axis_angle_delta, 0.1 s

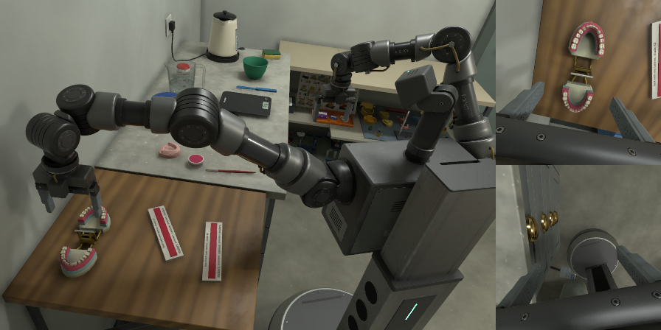R 454 41 120, 0 0 -100, -4 -100 0, 110. L 74 857 132, 1 0 -100, -27 -96 0, 99. Base. Camera -593 662 774, 75 -24 -61, -22 -97 10

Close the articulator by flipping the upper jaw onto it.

right position: 0.0 0.3 0.0; rotation: 0.00 0.02 1.00 0.5
left position: -3.5 0.2 -0.1; rotation: -0.01 -0.01 1.00 2.5
base: 0.0 0.0 -1.6
